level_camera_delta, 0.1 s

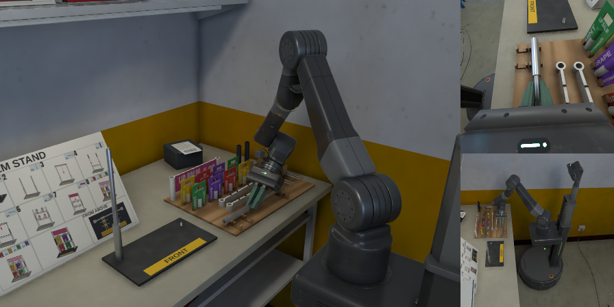R 76 682 1212, -46 71 -53, -76 0 65, 11. Base. Camera 708, 0 38 92, 100 -1 0

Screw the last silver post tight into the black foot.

R500494500500500500489 B500500500
